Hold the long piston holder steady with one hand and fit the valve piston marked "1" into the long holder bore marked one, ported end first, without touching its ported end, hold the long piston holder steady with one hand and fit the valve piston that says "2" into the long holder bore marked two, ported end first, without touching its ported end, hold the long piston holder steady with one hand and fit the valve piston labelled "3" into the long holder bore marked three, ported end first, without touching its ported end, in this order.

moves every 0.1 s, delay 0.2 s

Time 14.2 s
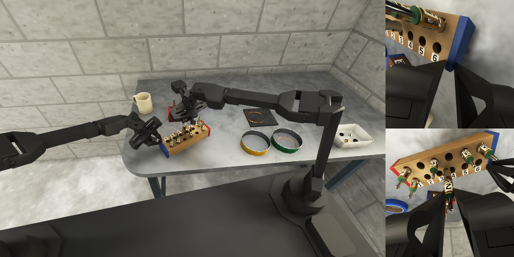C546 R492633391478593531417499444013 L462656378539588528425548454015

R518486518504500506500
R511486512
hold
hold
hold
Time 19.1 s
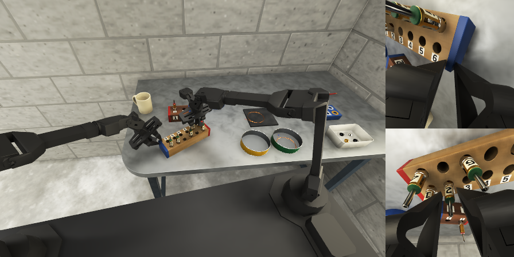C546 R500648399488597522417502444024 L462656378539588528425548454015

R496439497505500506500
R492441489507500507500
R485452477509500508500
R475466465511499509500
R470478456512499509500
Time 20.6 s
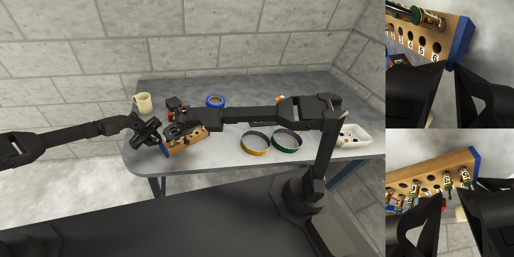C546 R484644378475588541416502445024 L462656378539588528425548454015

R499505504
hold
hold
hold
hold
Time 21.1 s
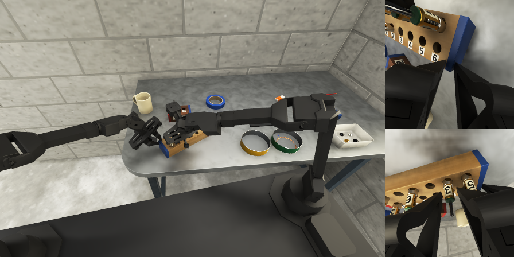C546 R484647378475588541416502445024 L462656378539588528425548454015

R498492502501500502475
R497486502501500503500
R497480502502500504500
R497474503502500505500
R497468503
R497462503
R497457503
R497454503
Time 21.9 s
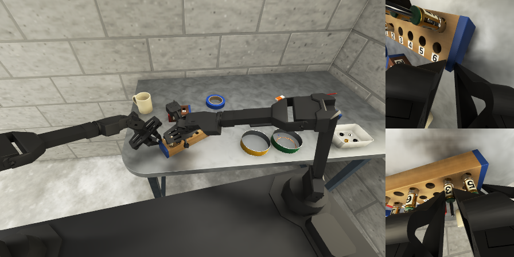C546 R484646378475588541416502445013 L462656378539588528425548454015

R498450503
R499448505
R504456511503500506500
R510466520504500508500
R516476528504501509500
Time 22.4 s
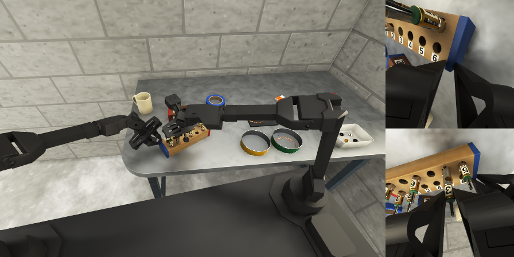C546 R484637378475588541417502445013 L462656378539588528425548454015

R520483532504501509500
R520486531505500509500
R517486529505500509500
R514486524505500509500
R511486520
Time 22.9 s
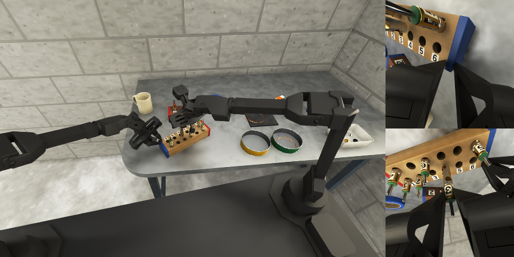C546 R490634388470585544416498445013 L462656378539588528425548454015

R507485513503500506500
hold
hold
hold
hold
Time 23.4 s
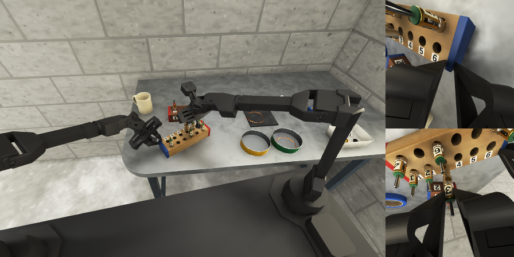C546 R494635395466582546416496445013 L462656378539588528425548454015

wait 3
R500494499501500501500
R501503497500500499500
R502506497499500498500
hold
R501497497500499500500
R502490497501499501500
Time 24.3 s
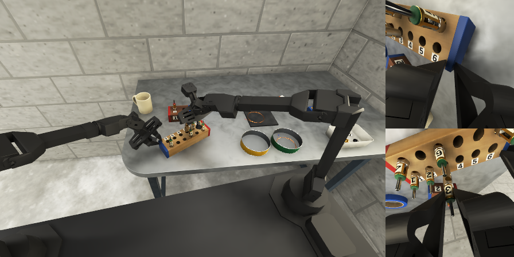C546 R494637394468583545416497446013 L462656378539588528425548454015

R503488496
R504489496500500501500
R503495497500500500500
R502500498499500499500
R501502499
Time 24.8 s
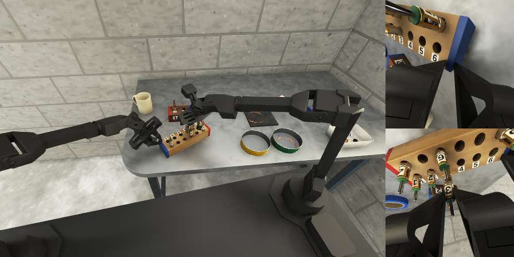C546 R495637393468584544416497445013 L462656378539588528425548454015

R501504499499500498500
hold
hold
hold
hold
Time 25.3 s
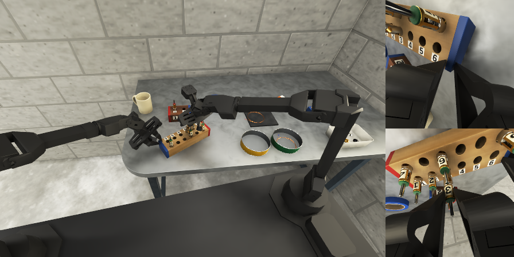C546 R495638393469585544416498445013 L462656378539588528425548454015

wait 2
R497500503498500497500
R493499505496500494500
R492503506494500493500
R493508506494500494500
R495513504496501496500
R498518503
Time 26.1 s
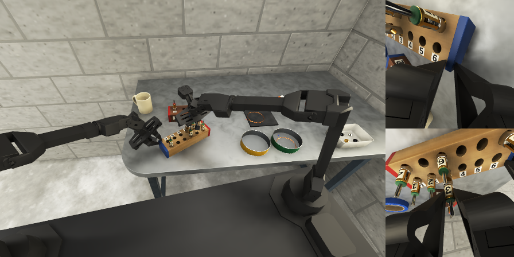C546 R494641394476589539417501445013 L462656378539588528425548454015

R499517502
R500514502501500500500
R500508502
hold
hold
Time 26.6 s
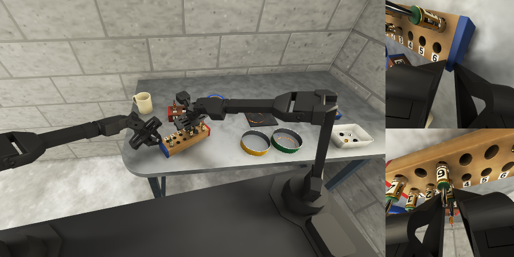C546 R493648394478590537416502445013 L462656378539588528425548454015

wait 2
R500502501500500500510 L497512495497501502506
R500502501500500500509
R500499501
hold
R499494501501500502500 L498506497499501502500
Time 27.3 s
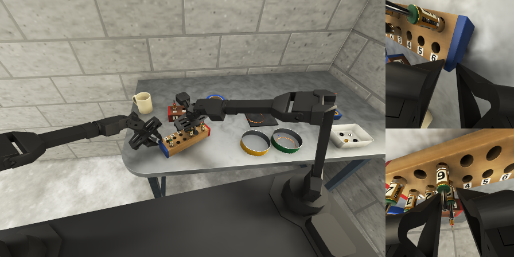C546 R493649394479591537416503445022 L462656378539588528425547454021

R498482501502500504500 L501488501502500499500
R497468501503500505500 L502471504505500497500
R498456499503500506500 L497462501
R499444497 L490455496504499497500
R501435494 L483449488
R505432490 L477449481
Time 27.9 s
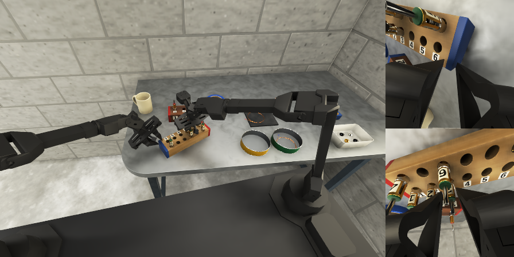C546 R494644394478590537416502446022 L461652377539588529425548454021

R514436484502499503500 L473448477502500499500
R521443480 L472449476
R522451480501499503500 L475455479
R520461482501499502500 L480463483
R513472488 L488473489
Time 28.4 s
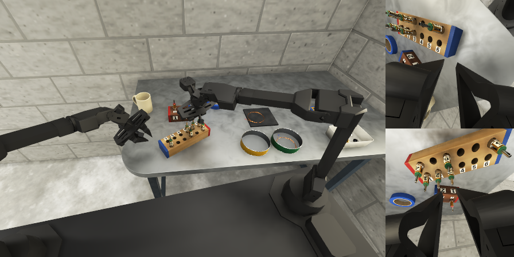C546 R500626388477590538416502445022 L452638369539588528425548454021

hold
L497485498
hold
hold
hold
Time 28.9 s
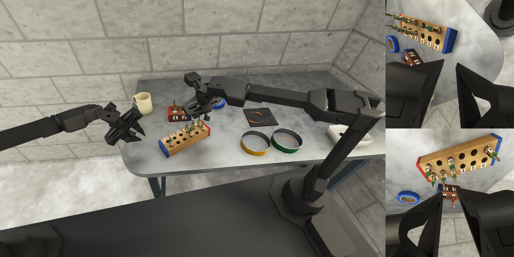C546 R503622386478590537416502445022 L449634366539588528425548454021

hold
hold
hold
hold
hold
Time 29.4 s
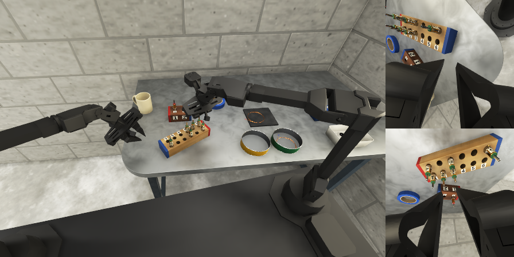C546 R503622386478590537416502445022 L449634366539588528425548454021

hold
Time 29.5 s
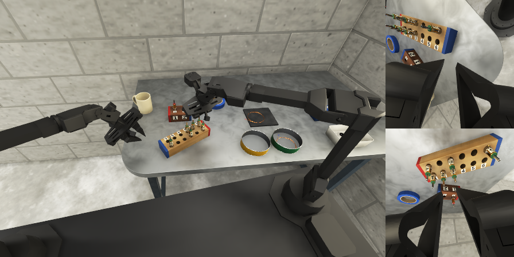C546 R503622386478590537416502445022 L449634366539588528425548454021

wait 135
R500488499
done
